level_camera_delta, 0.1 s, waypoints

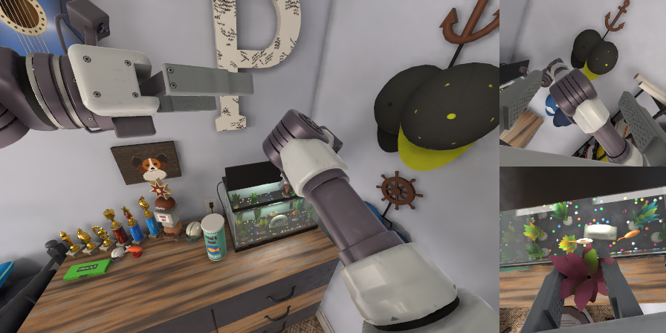R 157 444 617, -24 84 49, 90 1 44, 38. L -40 29 254, 83 7 55, 54 -29 -79, 104. Camera 828, 0 49 87, 100 0 0

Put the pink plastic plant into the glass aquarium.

R494543568498517499491 L500500500
